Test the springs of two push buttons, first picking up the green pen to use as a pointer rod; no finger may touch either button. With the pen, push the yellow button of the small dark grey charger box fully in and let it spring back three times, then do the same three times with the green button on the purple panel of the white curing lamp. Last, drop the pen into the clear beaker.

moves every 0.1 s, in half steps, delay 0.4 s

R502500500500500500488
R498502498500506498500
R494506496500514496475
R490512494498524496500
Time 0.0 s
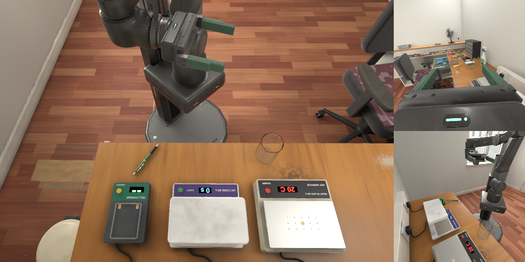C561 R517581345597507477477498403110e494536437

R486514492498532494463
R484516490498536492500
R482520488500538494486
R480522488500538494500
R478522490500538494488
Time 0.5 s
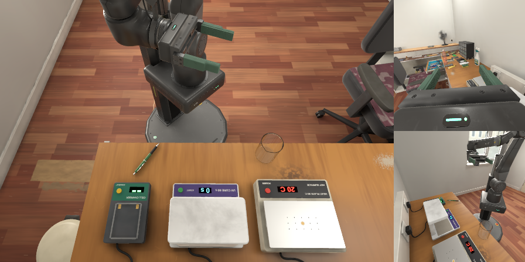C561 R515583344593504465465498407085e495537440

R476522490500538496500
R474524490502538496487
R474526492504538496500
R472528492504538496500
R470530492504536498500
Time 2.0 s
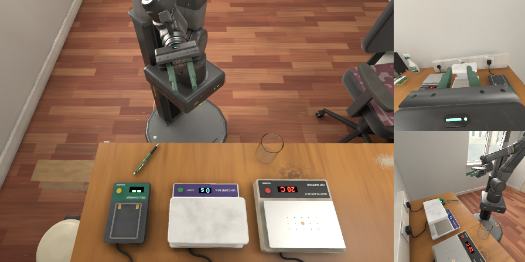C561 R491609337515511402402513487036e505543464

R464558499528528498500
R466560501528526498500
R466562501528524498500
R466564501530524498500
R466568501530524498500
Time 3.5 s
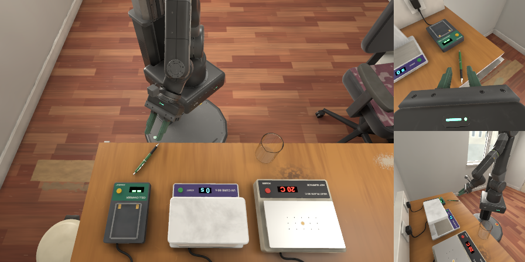C561 R463662333460567437415500553036e490537414

hold
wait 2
R498524504
R498548504
R498556498
R496550494
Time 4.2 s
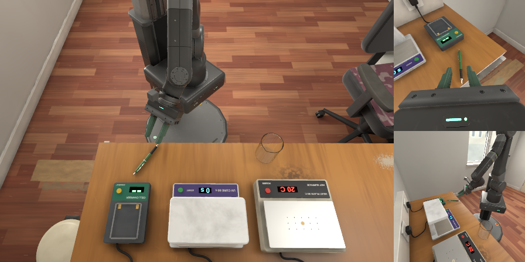C561 R463664333460567437415500553036e490538408

R494540494
R496530494
R496520496
R498514498
hold
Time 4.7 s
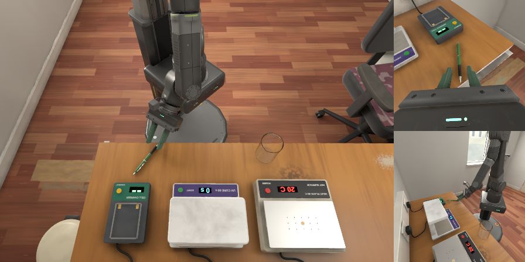C561 R462676333461567437415500553036e492544389

hold
R500500500500500500464
hold
hold
hold
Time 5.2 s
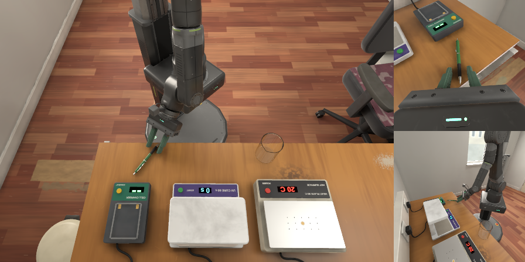C561 R461681331460567437415500553036e493548380

hold
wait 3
R494480500502502504500
R490458494502502510500
R484436482504500518500
R481424468508498524500
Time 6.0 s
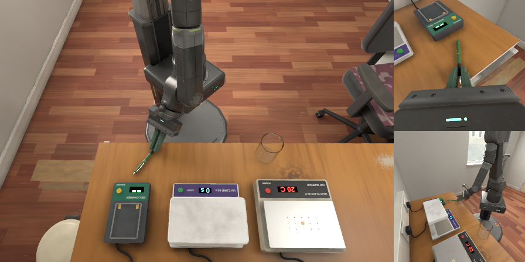C561 R461681331460567437415500553008e493548380

R477424460512496526500
R475428454514494528500
R475436450518494528500
R475442452520494526500
R475448452524492522500
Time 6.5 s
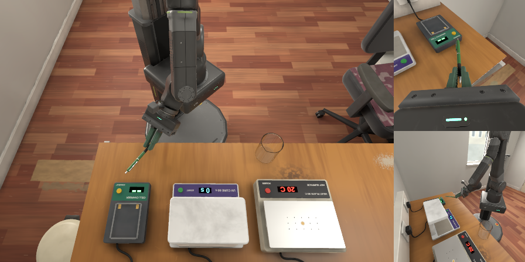C561 R457666326451563440417485553008e489541398

R477452454524492520500
R481460460522494516500
R484470470524490516500
R490482482540468529500
R498492494557444543500
